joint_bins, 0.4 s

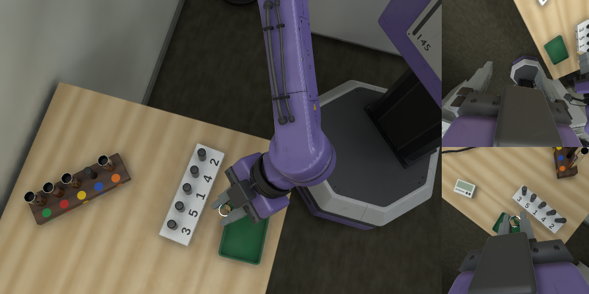R joints 120 9 63 91 63 74 -115, 583 28 146, 58 0 -82, 0 -100 0, 21. L joints 154 14 10 79 10 -93 35, 552 278 268, 0 0 -100, 0 -100 0, 94. Torso joints 615. Camera 636 107 892, -13 -24 -96, -88 48 0

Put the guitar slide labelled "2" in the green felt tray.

112 114 119 130 110 121 157 1 129 128 128 129 128 128 128 255 128
